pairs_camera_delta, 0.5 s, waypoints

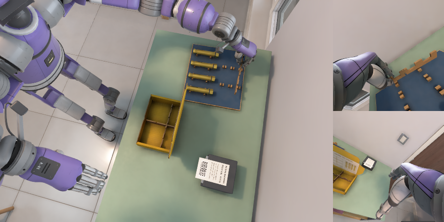R -206 139 525, 3 32 95, 91 37 -15, 96, tips 15 -12 123, 21 106 124, 4 106 125, -13 107 122. L 331 -209 946, 14 34 93, -96 -20 21, 0, tips 15 -38 124, 25 -52 125, 6 -53 125, -10 -40 61. Base. Camera 912, -3 -32 -95

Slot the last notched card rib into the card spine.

R: position x=+0 y=-1 z=+0 rotation rx=-0.1 ry=+0.0 rz=+0.0 | L: position x=-59 y=-8 z=-13 rotation rx=+0.0 ry=+7.3 rz=+19.8 thumb thumb_x=+2 thumb_y=-15 thumb_z=-5 index index_x=-3 index_y=+8 index_z=-3 middle middle_x=+0 middle_y=+7 middle_z=-4 ring ring_x=+0 ring_y=+0 ring_z=-3
